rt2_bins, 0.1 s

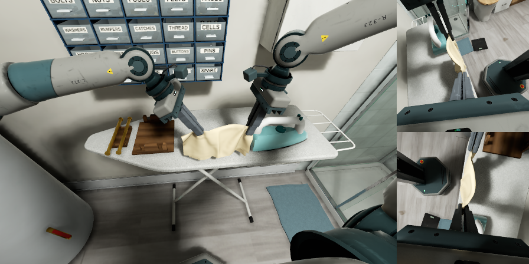R 450 -308 1047, 3 16 -99, 98 -19 0, 7. L 487 -140 1059, -18 -52 -83, -91 41 -5, 2. Base. Camera 133 -26 1423, 68 -21 -71, -30 -95 0

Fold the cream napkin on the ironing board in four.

0 128 128 128 130 127 128 241 128 128 128 123 133 139 249 128 128 128
